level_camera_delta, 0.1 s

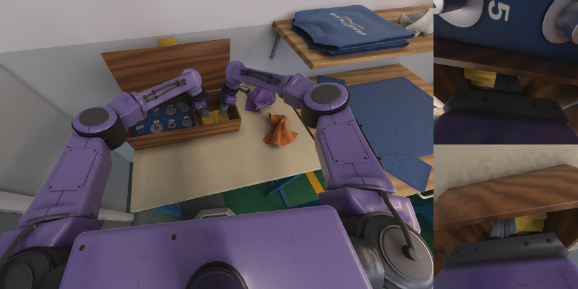R 28 563 517, -24 97 -6, 22 -1 -97, 4. L -51 564 500, 24 97 5, -22 0 98, 5. Base. Head -6 60. Camera 605, 0 87 50, 100 0 0

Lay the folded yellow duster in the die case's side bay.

R498507508500500500501 L498507506500500500501 B500500500
